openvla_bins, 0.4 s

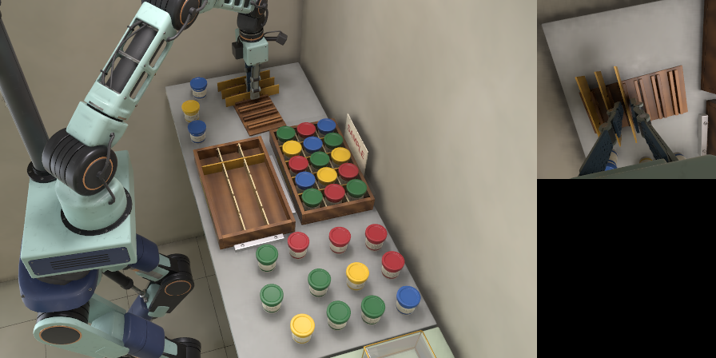R -45 -255 1668, 0 66 75, 38 70 -61, 18. Base. Camera 1130, 0 -66 -75

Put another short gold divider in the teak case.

128 129 129 128 128 128 0 128 128 128
